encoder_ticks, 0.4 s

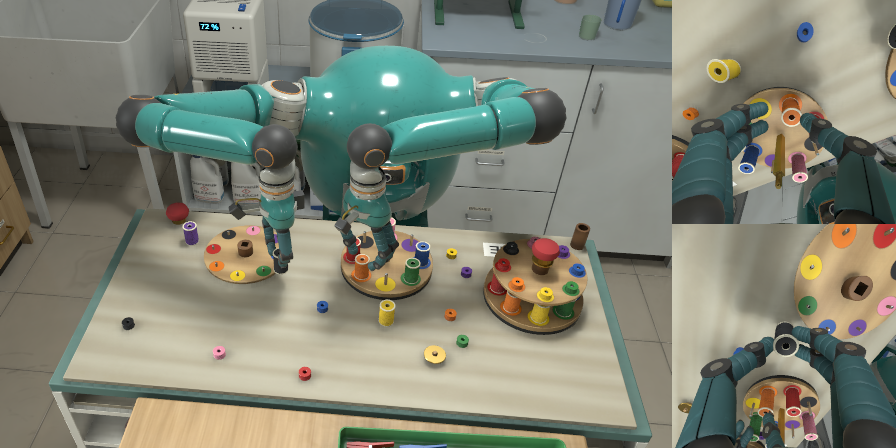R joints 125 83 -72 116 -69 97 46, 447 -227 88, 0 -1 -100, -96 -28 0, 18, tips 0 -18 145, 12 17 146, -12 18 146. L joints 145 34 -88 85 -62 87 -51, 457 -73 95, 0 1 -100, -65 -76 -1, 35, tips 0 27 145, 12 -25 146, -12 -25 146. Torso joints 357. Base. Camera 1326 -158 920, -76 3 -65, 3 100 1
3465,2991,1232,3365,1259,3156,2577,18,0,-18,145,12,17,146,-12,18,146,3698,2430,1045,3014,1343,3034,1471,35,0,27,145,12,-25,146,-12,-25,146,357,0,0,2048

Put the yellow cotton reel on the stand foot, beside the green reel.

3529,2905,1247,3410,1316,3160,2730,3,0,-7,141,12,9,143,-12,9,143,3641,2434,1039,2876,1302,3064,1175,35,0,27,145,12,-25,146,-12,-26,146,358,0,0,2048
